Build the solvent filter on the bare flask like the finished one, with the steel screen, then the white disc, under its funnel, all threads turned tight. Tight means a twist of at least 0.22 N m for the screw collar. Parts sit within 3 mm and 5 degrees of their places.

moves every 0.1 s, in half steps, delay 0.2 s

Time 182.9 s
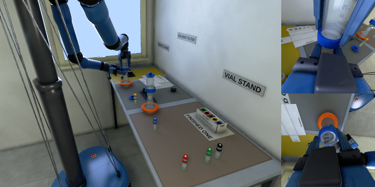C527 R464616591499600500418499443071e454549512 L466627591595518473473500404043e384578541

hold
hold
R499486502 L487498503
R499462502 L464494509
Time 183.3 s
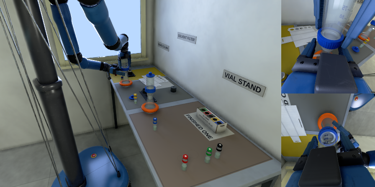C527 R464616591500600500417500444077e454549512 L466627590595518475475500403076e384578540

R500444500 L440490516
R500438497 L422486519
R507452488498498499500 L422484519
R520480472498496499500 L436486515
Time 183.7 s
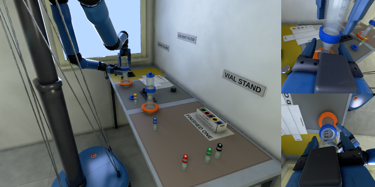C527 R464609591500600500417500444077e454550511 L459626592595518476475500403076e382578539

R535510448500494500500 L457492511
R547532427500490500500 L478496505
R550544414500486500470 L492496501
R545550410499484502500
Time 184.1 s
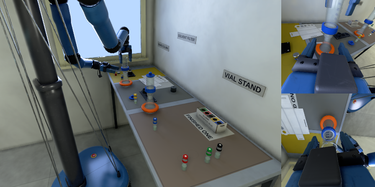C527 R468604585500600500418500442077e455555506 L445623596595518476475500403076e381578538

R535554410499482502500
R527558413500482500500 L499500502
R517562413498480499500 L499500502
R509566414498480499500
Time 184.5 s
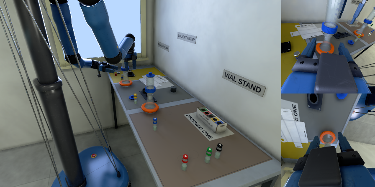C527 R478615566499600500426499433057e457566489 L444623596595518476475500403076e381578539

R500570415500480500500
R493572417500480500500
R492568424500482500500
R500560433501486498500
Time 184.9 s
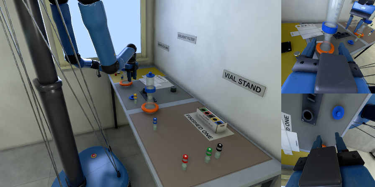C527 R480630547499600500437500422047e454574471 L444623596595518476475500403076e381578539

R505546450500490500500
R504526473
R503510490
R503504497
